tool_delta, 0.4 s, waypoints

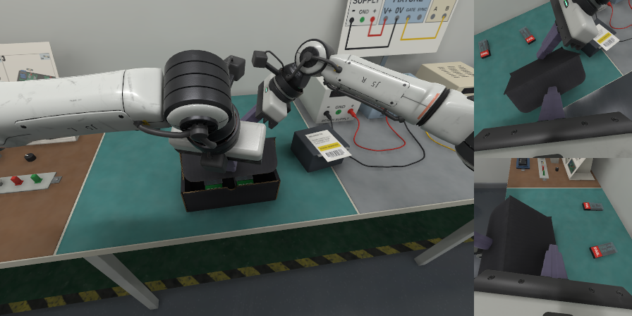R -10 380 449, -61 79 7, 11 0 99, 0. L -12 340 311, 9 88 46, 98 0 -20, 0. Base. Head -8 46. Camera 507, 0 72 70, 100 0 0

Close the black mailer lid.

R496493502501500500500 L497496522500500500501 B500500499
